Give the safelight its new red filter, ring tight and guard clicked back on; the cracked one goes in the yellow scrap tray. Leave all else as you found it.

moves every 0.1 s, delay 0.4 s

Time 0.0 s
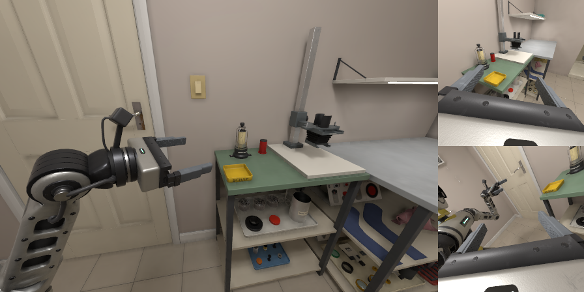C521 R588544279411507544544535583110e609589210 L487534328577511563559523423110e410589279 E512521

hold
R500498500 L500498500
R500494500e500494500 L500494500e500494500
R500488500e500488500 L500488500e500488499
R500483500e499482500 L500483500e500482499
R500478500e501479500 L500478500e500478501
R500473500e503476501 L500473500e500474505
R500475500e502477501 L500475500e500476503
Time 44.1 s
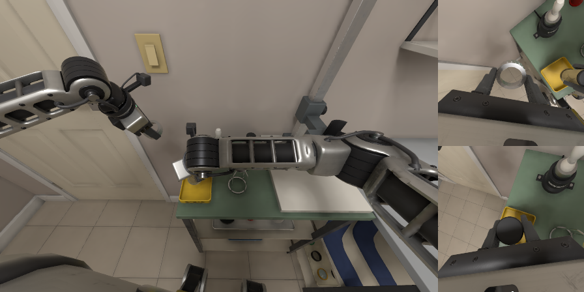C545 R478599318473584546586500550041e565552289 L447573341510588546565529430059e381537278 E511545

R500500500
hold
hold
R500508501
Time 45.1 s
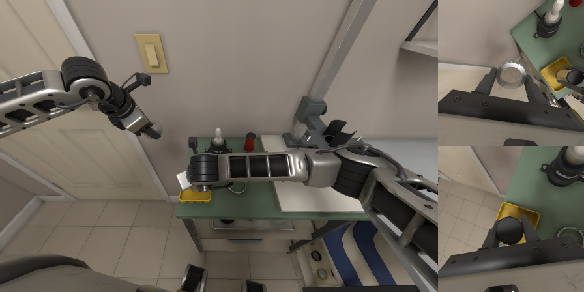C545 R478609318473585546586500551041e565556288 L447573341510588546565529430059e381537278 E511545

hold
hold
hold
hold
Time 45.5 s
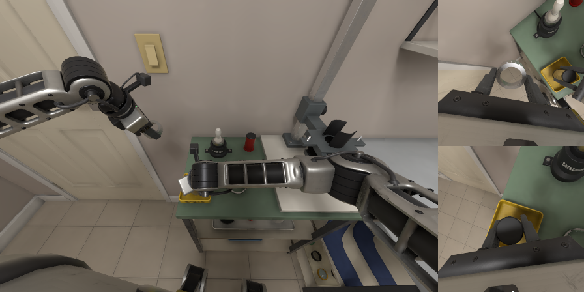C545 R478614319473584546586500551064e564559287 L447573341510588546565529430059e381537278 E511545

R500491499
R501481498
R502471498e503484506
R503464498e504480507
R506457500500501500500e506477507
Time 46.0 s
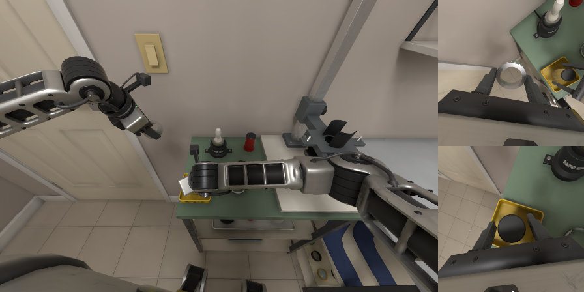C545 R478614319473585546586500551066e564559287 L447573341510588546565529430059e381537278 E511545

R512456504500502500500
R525469516500505500500
R537486528499508500500
R544497535499510500500
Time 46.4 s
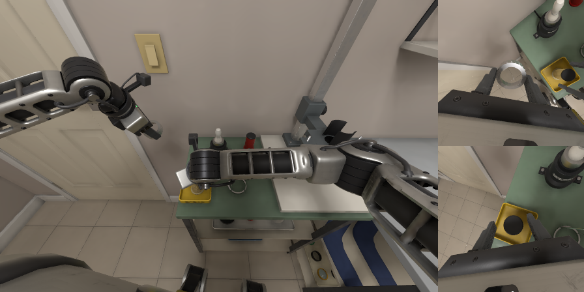C545 R479601318473584546586500551066e566553289 L447573341510588546565529430059e381537278 E511545

R544499536500510500500
R544500536500511500500
R544500535500511499500
R545500535500510499500
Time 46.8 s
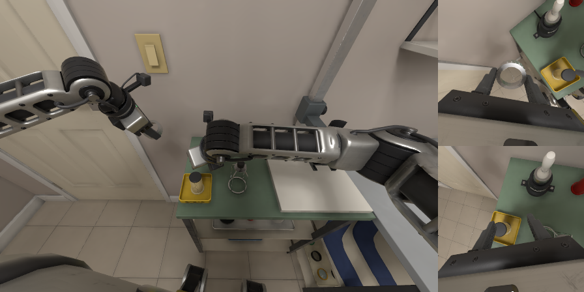C545 R494590328478585548591500541066e577545289 L447573341510588546565529430059e381537278 E511545

R544500535500510500500
R544501536500510500500
R542502535500510500500e510495496
R539508533500509500500
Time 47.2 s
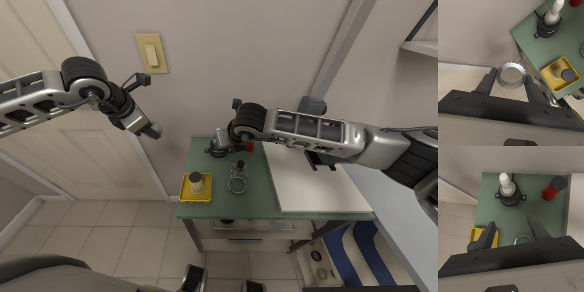C545 R510590341485585551596500529066e584545286 L447573341510588546565529430059e381537278 E511545

R532515529500507500500
R522521522500504500500
R512522515
R505518508
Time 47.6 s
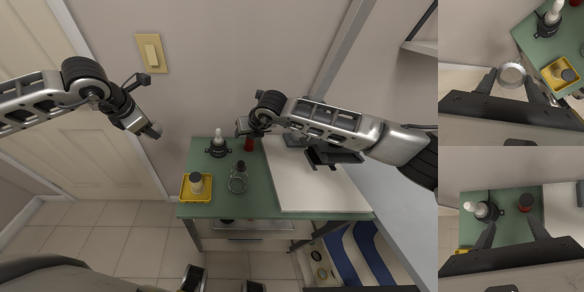C545 R529590356492585552599500514066e590543284 L447573341510588546565529430059e381537278 E511545

R501512504
R500506502
hold
hold
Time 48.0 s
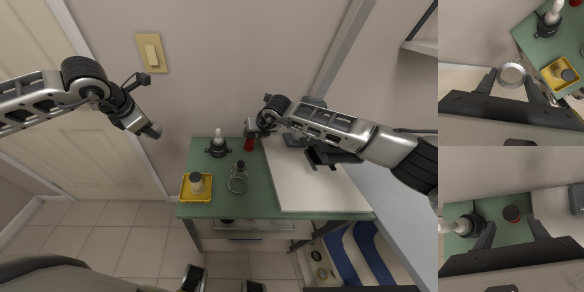C545 R537600365495585552600500509066e589547283 L447573341510588546565529430059e381537278 E511545

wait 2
R499506503
R499513507
R498520510
R498522513501500500500
